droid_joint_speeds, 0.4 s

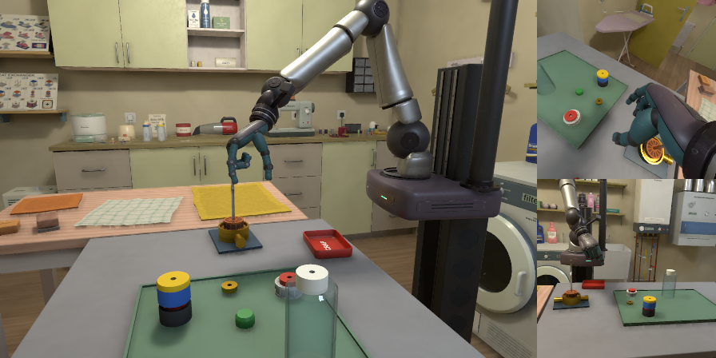R joints 20 20 34 109 39 24 -36, 515 190 1023, -14 38 -91, 94 35 0, 44, tips 15 7 124, 15 87 126, 6 44 74, -10 40 66, -21 40 59. Torso joints 664. Base. Camera 549 941 1187, -9 -97 -22, -100 10 0

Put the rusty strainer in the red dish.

[0.27, -0.03, -0.18, -0.12, 0.00, 0.17, 0.01, 0.55, 0.000, 0.000, 0.000, 0.000, 0.000, 0.000, 0.000, 0.000, 0.000, 0.000, 0.000, 0.000, 0.000, 0.000, 0.000, 0.000, 0.000, 0.000, 0.000]
